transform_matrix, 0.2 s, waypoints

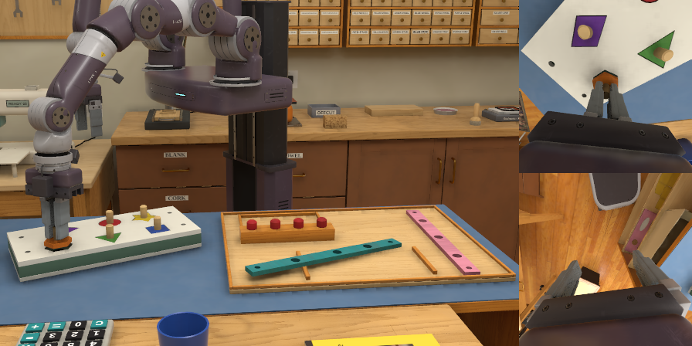R 324 -133 167, 0 0 -100, 0 100 0, 94. L 580 336 74, 5 4 -100, -60 80 0, 13. Base. Camera 925 1455 501, -57 -77 -27, -80 60 0
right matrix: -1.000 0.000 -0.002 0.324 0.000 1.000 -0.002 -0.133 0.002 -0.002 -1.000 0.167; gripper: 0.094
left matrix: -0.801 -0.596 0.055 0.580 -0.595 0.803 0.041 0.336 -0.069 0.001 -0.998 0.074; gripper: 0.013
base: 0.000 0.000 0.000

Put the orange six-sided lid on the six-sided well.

right matrix: -1.000 0.000 -0.001 0.324 0.000 1.000 -0.001 -0.133 0.001 -0.001 -1.000 0.167
left matrix: -0.806 -0.589 0.054 0.580 -0.588 0.808 0.040 0.336 -0.068 0.001 -0.998 0.069; gripper: 0.000
